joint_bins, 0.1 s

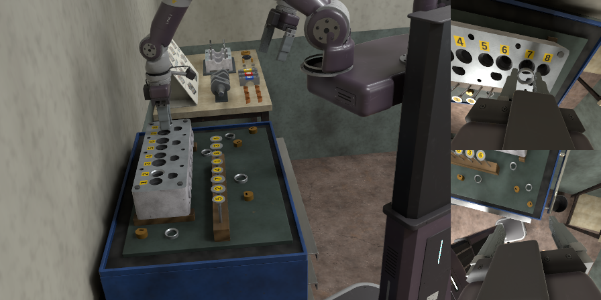R joints -43 20 20 100 37 27 -76, 349 162 270, 2 39 -92, 100 -5 0, 94. L joints 49 44 18 84 0 34 14, 353 530 145, 0 0 -100, 89 -45 0, 35. Torso joints 954. Base. Camera -854 950 736, 78 -39 -48, -48 -87 -8

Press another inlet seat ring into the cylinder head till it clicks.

128 122 143 119 128 128 128 255 128 143 108 139 128 123 128 2 132 128 128 128
